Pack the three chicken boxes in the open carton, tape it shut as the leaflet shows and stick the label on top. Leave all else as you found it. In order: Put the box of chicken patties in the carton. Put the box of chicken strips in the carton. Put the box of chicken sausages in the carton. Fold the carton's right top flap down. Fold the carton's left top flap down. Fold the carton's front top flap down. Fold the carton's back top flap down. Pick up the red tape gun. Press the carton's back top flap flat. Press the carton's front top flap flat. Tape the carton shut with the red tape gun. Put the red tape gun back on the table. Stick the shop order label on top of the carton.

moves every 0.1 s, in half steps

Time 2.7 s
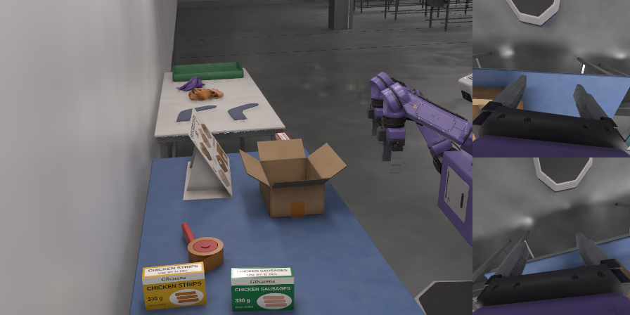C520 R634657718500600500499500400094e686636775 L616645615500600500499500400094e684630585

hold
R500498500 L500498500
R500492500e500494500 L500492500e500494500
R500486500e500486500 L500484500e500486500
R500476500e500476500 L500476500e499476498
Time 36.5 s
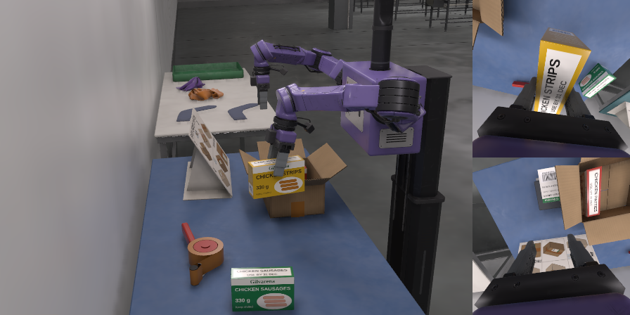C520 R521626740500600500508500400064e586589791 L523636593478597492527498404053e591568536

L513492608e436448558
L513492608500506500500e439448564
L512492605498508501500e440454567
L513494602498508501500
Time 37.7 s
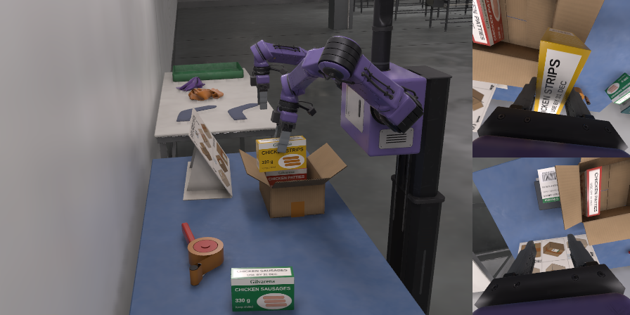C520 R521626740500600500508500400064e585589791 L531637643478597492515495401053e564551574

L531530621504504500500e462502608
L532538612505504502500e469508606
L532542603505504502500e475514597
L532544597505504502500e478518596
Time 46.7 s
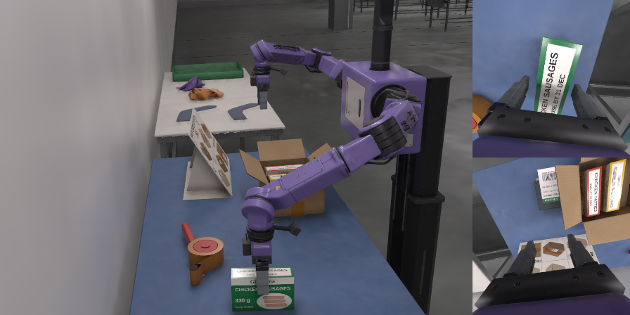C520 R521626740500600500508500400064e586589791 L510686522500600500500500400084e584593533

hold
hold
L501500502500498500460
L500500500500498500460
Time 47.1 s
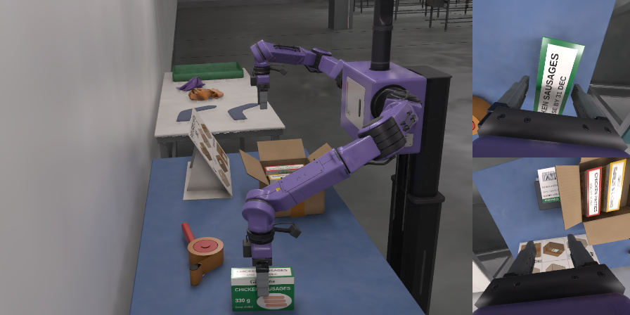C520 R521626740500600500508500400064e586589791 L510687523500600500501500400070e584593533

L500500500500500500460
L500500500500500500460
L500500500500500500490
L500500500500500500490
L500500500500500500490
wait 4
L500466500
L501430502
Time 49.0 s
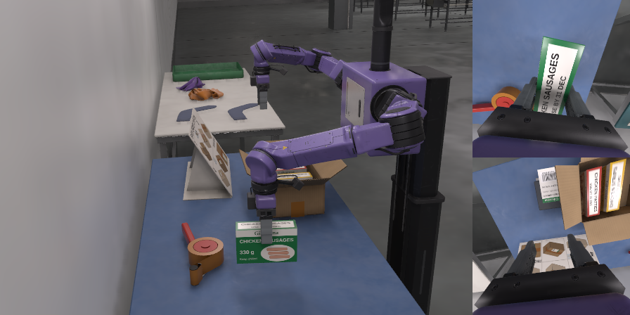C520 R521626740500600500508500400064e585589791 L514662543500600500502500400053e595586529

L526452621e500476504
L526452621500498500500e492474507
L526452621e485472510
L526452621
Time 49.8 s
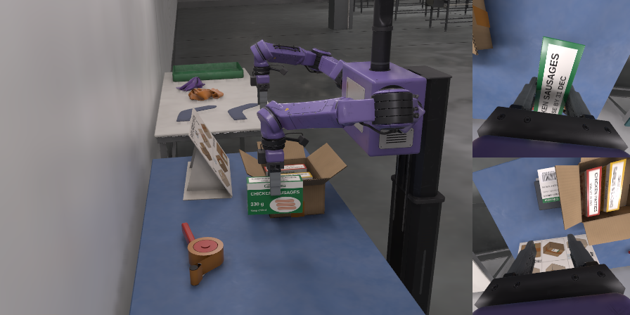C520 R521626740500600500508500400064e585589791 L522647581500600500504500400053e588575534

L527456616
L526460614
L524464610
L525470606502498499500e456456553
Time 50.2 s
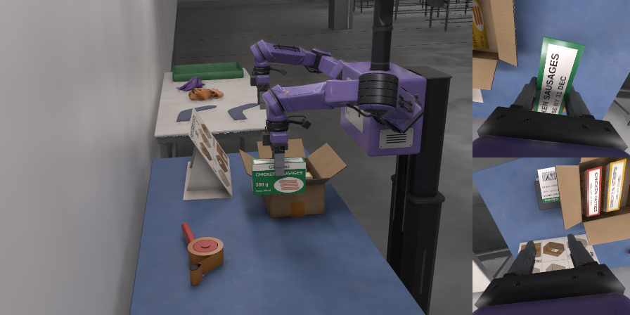C520 R521626740500600500508500400064e585589791 L527640603500600499505499400053e581566542

L525474602e458462552
L527482599e459464556
L529488611501498502500e453462569
L533496622501496502500e448462584
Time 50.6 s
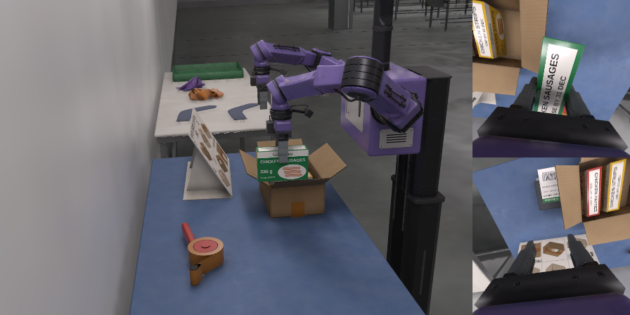C520 R521626740500600500508500400064e585589791 L531637620500600500506500400053e574559552

L539510631e444468596
L542526629502496499500e444476600
L543542620502496499500e444488602
L542554612502496499500e445498604
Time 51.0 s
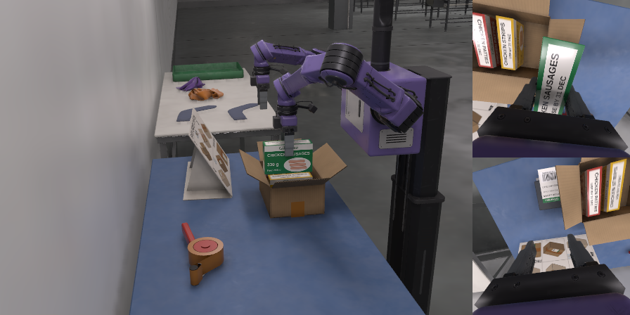C520 R521626740500600500508500400064e585589791 L537639639500600499508499400053e564555569

L542560606502496499500e450506606
L542560600502496499500e458510604
L531540572e472510574
L517520539
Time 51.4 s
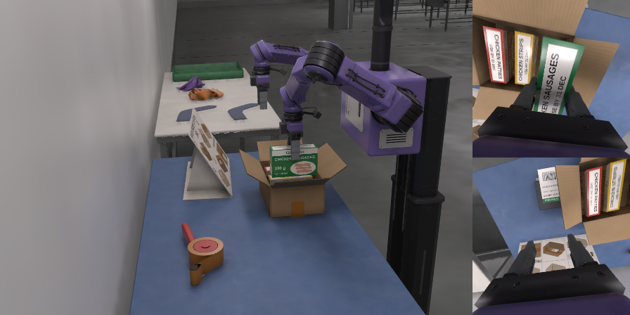C520 R521626740500600500508500400064e585589791 L545651658501600499511499401053e556556586

hold
hold
hold
hold
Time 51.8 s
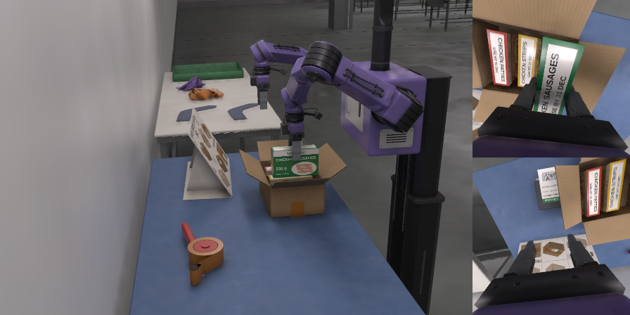C520 R521626740500600500508500400064e586589791 L545651660501600500511500401053e556556587

L501534502
L501568502e479530523
L502596499e470546533
L501602497e470550533
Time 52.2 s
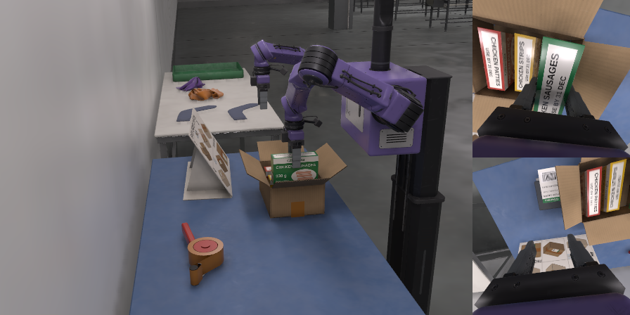C520 R521626740500600500508500400064e586589791 L545660660501600500511500401053e553560590

L501604497501500502500e470554533
L502602499e472554534
L503588501e477550530
L503568501
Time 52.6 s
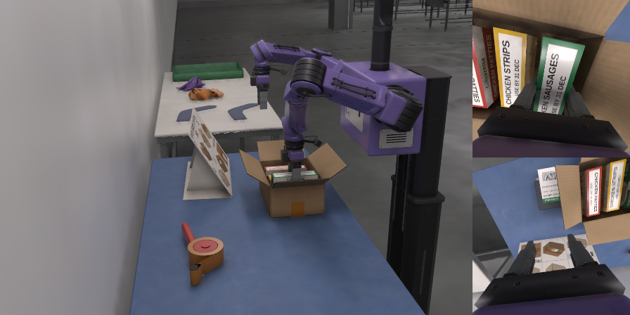C520 R521626740500600500508500400064e585589791 L545676660500600500511500401053e548569596

L500546500
L502532499500500500510
hold
hold
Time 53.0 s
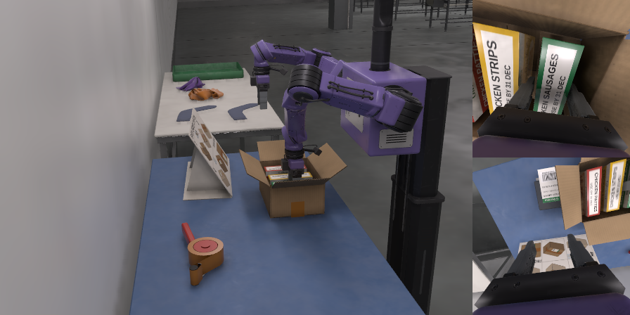C520 R521626740500600500508500400064e585589791 L545685660500600500511500401063e547573598

hold
hold
hold
L500466500
L500430500e516460475
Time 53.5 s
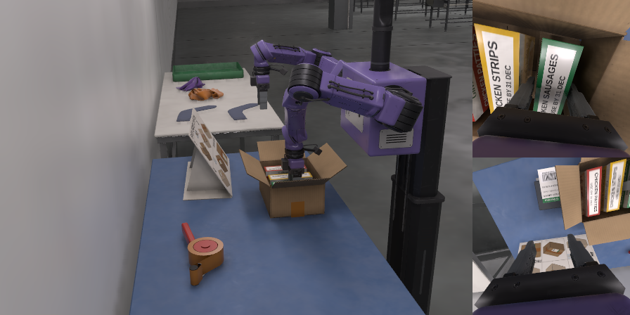C520 R521626740500600500508500400064e585590791 L545682660500600500511500401063e547572598

L497400499e525442463
L499394498e526446462
L497390499e529446463
L496390501e532448465
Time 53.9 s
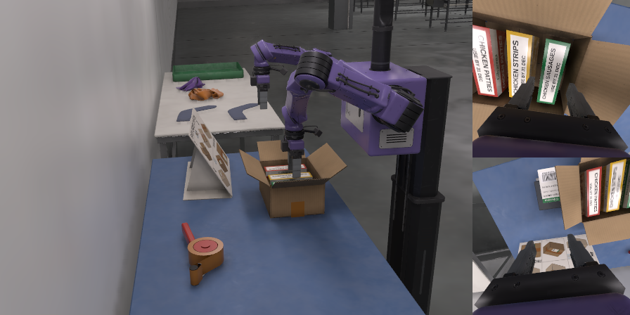C520 R521626740500600500508500400064e585589791 L545664660500600500511500401063e551563592

L498392501e533450468
L504402500e533456473
L506432498
hold
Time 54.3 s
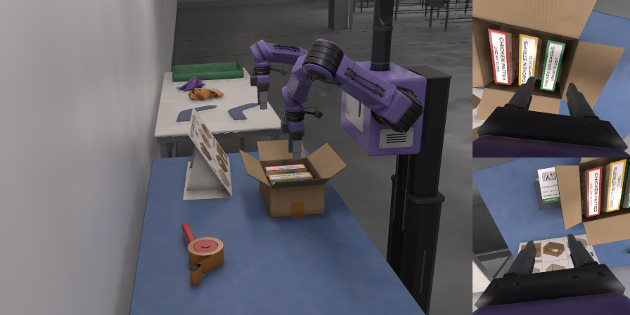C520 R521626740500600500508500400064e586589791 L545649660500600500511500401063e557555587

hold
hold
hold
hold
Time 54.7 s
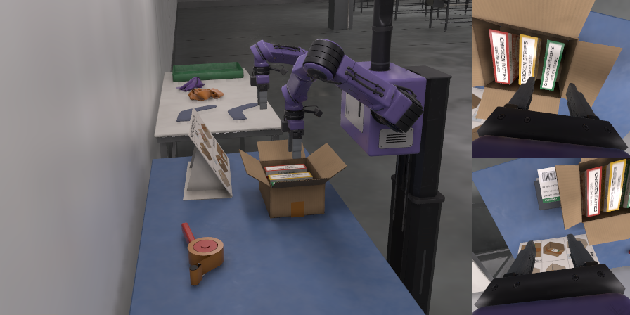C520 R521626740500600500508500400064e586589791 L545649660500600500511500401063e557555586

B496500502
B485500508
B469500516
L509496501 B455499524
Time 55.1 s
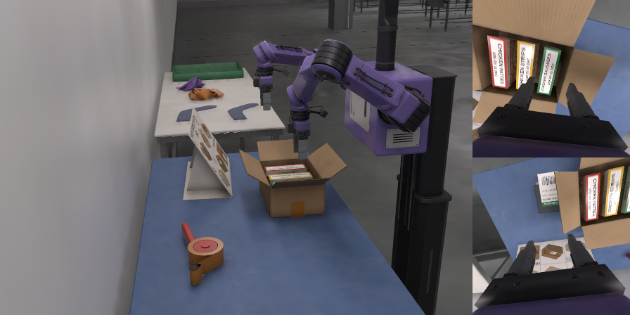C520 R524627739500600500510500401064e589589790 L550649659501600500513500401063e565555586

L513494500 B447498529
R510494498 B444498530
B447499526
B456499522
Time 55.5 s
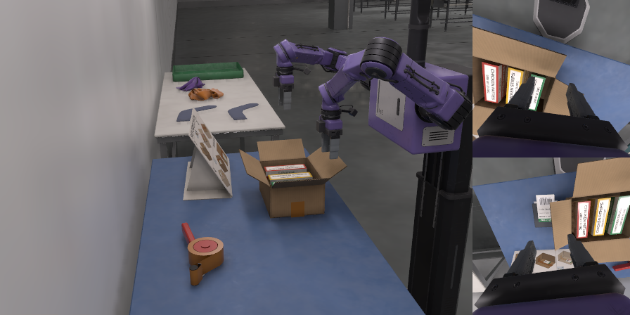C520 R545625732499600500519501402064e601589789 L577649655500600500522500402063e593555583

B470499516
R494504500 B486500508
hold
hold
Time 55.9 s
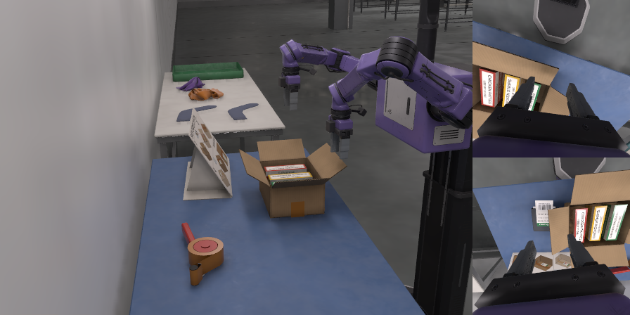C520 R548626730499600500521500402064e605589789 L583649654500600500524500403063e604555583

hold
hold
hold
hold
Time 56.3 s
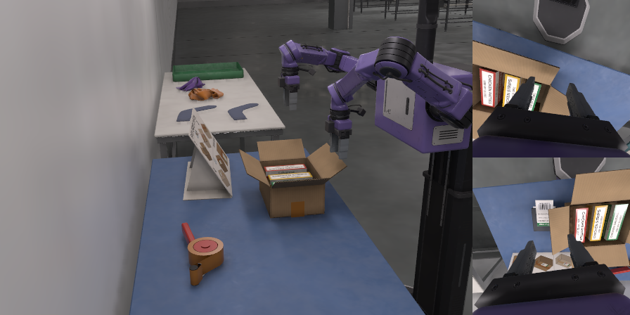C520 R548626731499600500521500402064e605589789 L583649654500600500524500403063e604555583

hold
hold
hold
hold
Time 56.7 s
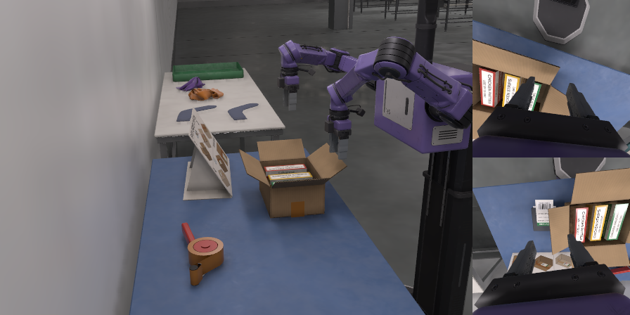C520 R548626731500600500521500402064e605589789 L582649654500600500524500403063e604555583

R485532506496504500460 L472502476500504500531
R466564513493508498460 L441506452500510500500
R451592518490510497460 L417508433500514500500e495536448
R446598520490512497477 L410510427500514500500e495540448
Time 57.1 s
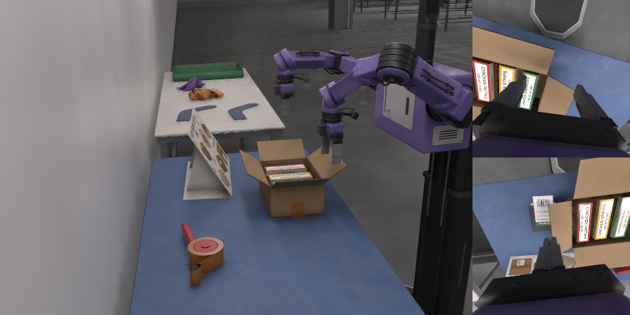C520 R542636733501600496517496402000e605591789 L573650647500600500519500402094e603557578

R446598520489512500500 L410510427500514500500e496542455
R452592520489510500500 L416508431500514500500e497538463
R465566515 L441506452
R482534509496504501500
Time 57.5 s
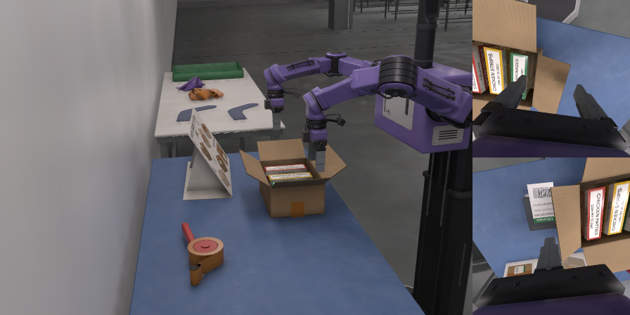C520 R535650736502600491512491401000e603593789 L561651637501600501512500401094e603564571

L490500491
hold
L502498499
hold
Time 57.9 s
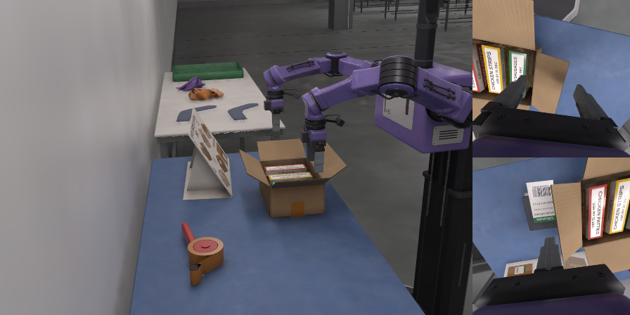C520 R535651736501600491511491401000e603593789 L559651636500600500511500401094e603564571

hold
R499530496 L499528503
R499560496 L498556505
R499584496 L498580507e473538514
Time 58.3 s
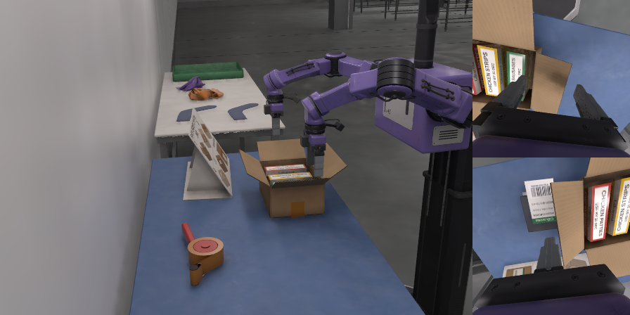C520 R534657736501600491511491401000e602593788 L559656636500600500511500401094e601566572

R498580490 L497580510e473542514
R503536463489500500500 L498552518e478530517
R507484429480500497500 L497516527
R510452408471500498500 L497478542501502502500
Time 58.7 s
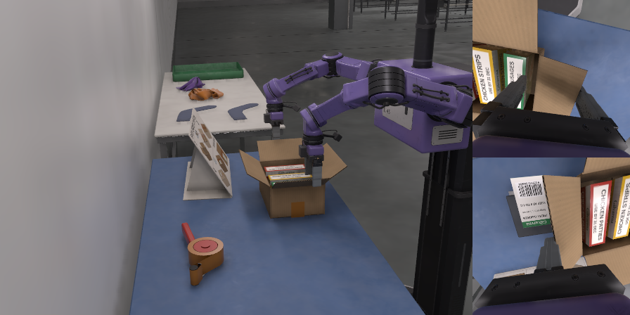C520 R534661729502599484511484402000e600593787 L558664639500600500512500401094e597571575

R514452401469500497500 L496458553
R512470406467500497500 L494454564
R509486415466500496500 L491458572500500500500e488488554
R508504424466500496500 L490468581e486496559
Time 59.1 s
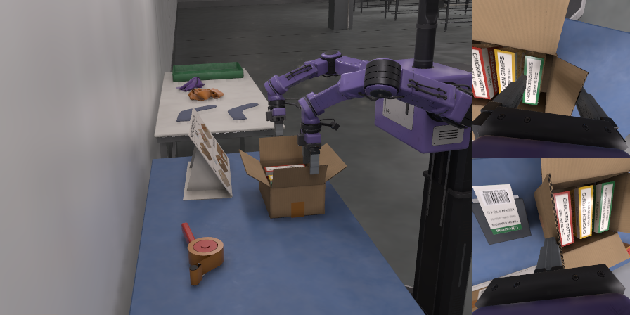C520 R536657713504594466510466407000e598592786 L557657650500600499511499401094e596568583

R507520429466500496500 L491478583e483504562
R508536437467500497500 L492492576
R506546447469500497500 L494502569
R504552460473500497500 L494512562
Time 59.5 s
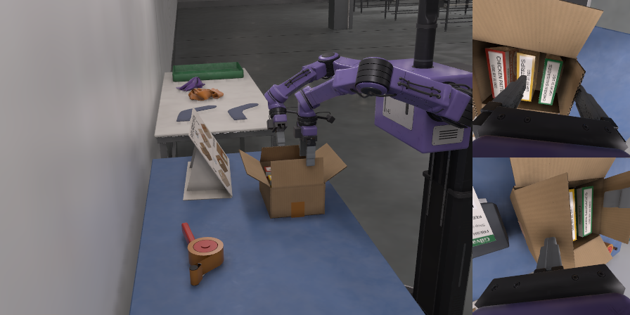C520 R538662703506586449510449415000e596594785 L556656663500600499511499401094e593569593

R503552473480500497500 L493520560
R503546486487500499500 L492528559e487530550
R502540493 L493536556
R501534497 L493542554
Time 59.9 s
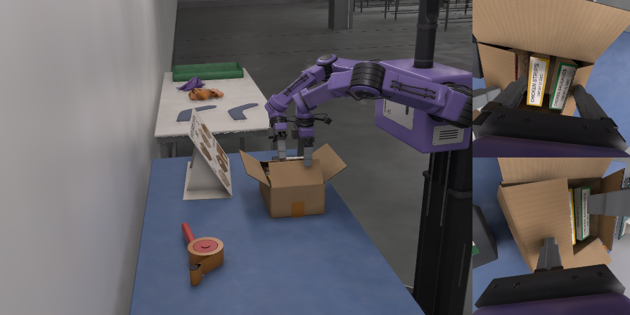C520 R538669699506581442509442419000e594596784 L555660672500600499511499401094e591573603

R500526500 L494548552
L494554545
L495556538
L497548525
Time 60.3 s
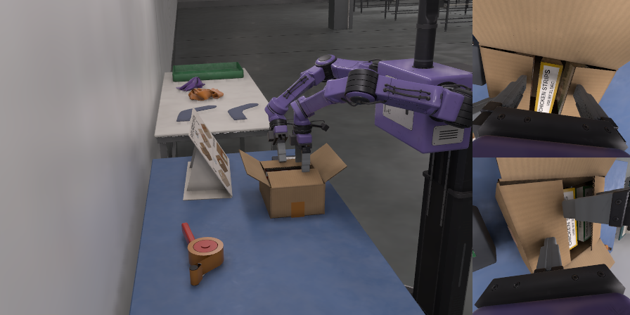C520 R538671699506581442509442419000e593596783 L554668679500600499511499401094e590579611

L499536513e495528510
L500522504
L499510503
hold
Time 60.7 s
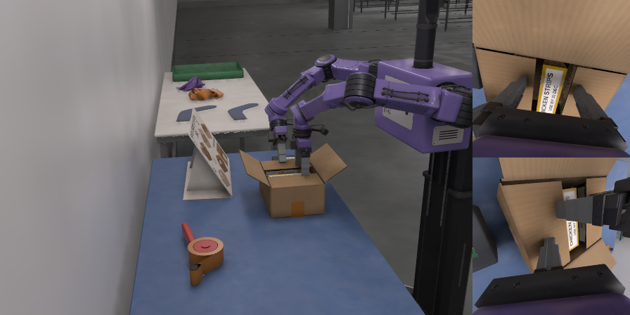C520 R538671699506582443509442419000e593596783 L554672680500600499511499401094e589583613

hold
R496462518
R491424533503500501500e529492519
R475400531505494502500e517486511
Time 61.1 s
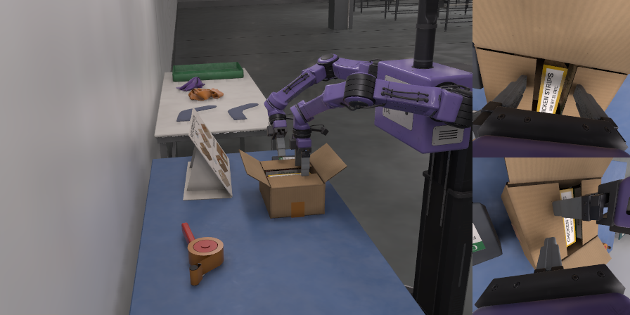C520 R538666702506582443509443419000e595596785 L554672680500600500511500401094e589583613

R457406516510486503500
R430424490517478504500
R408442471522470507500
R395458460525466510500
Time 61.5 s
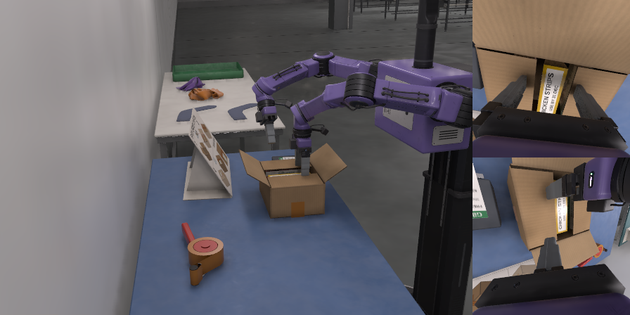C520 R526651701511587452522451416000e588591779 L554672680500600500511500401094e589583613

R389470461526464512500e399474391
R387480466526466512500
R386492470528466511500
R385504477528466511500
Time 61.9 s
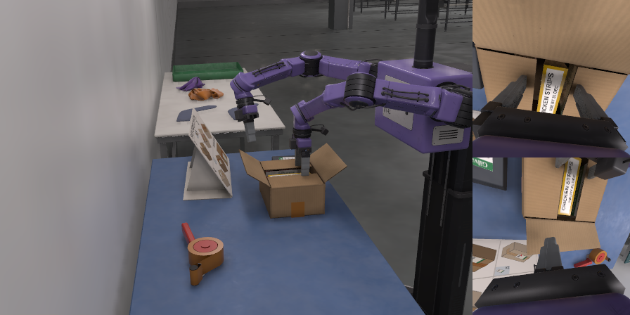C520 R506648696514594469542466416000e572587760 L554672680500600500511500401094e589583613

R388516480526466512500
R409538485521472511500
R434560490516480509500
R463584497
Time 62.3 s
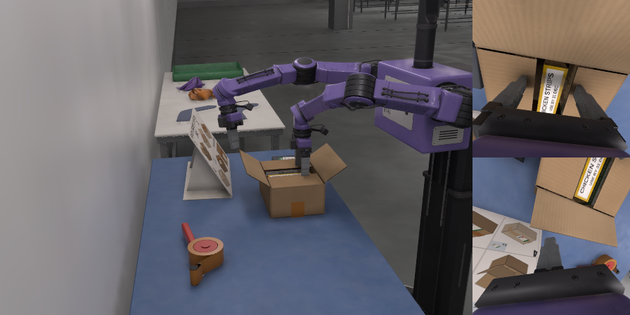C520 R492655693513598482557478421000e562591736 L554672680500600500511500401094e589583613

R487590500
R524550506501498502500e503514535
R557496509e519478589
R580454513e530454615
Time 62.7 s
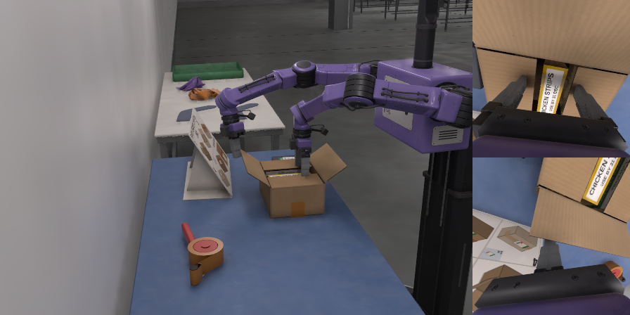C520 R496661693512598483558479421000e563594738 L554673680500600500511500401094e589583613

R595450513e537456610
R598470516
R592484519
R584500520
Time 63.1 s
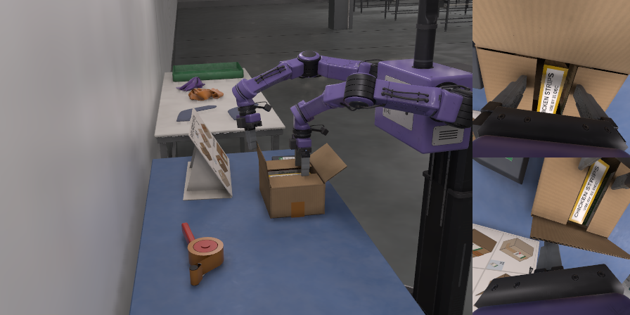C520 R511655696511598483558480421000e569587755 L554672681500600500511500401094e589583613

R579512517
R573526513501500497500
R566536511 L499498498
R559550508e518520530 L499466498
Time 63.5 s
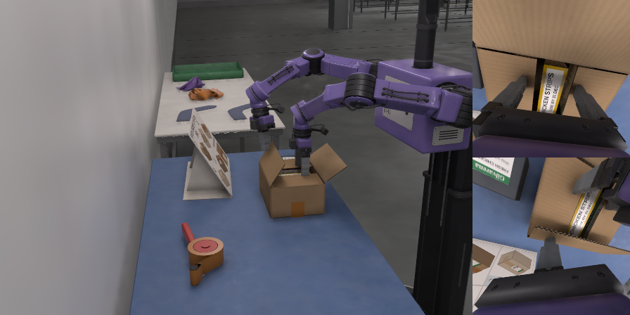C520 R522658698511598483558480421000e575586764 L554672681500600500511500401094e589583613

R548558508 L501426497500500500460
R537564507 L513402495500504500460
R526562505 L529402493500510500460e516436468
R515550505 L553426487500520500460e515446460
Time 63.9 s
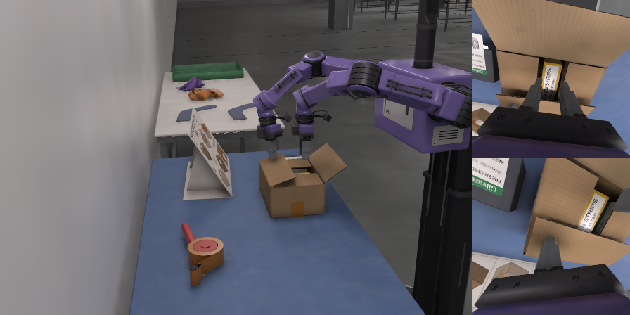C520 R529668698512598483558479421000e577590767 L557657680499600500508500400022e591574609

R508534504 L571448484500532500464e513458455
R503520503 L588468480499540498500e512464453
L599478478499544498500e513468455
L604482476499546498500e514472456
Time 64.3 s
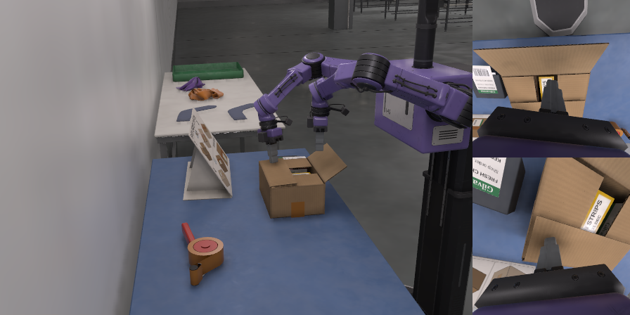C520 R530671699512598483558479421000e576591767 L572651676499600501485501401000e593567602

L607484477499546498500e514476458
L606486475497546499500e513480465
L604490476497546499500e511484468
L585512481500538500500e503498480
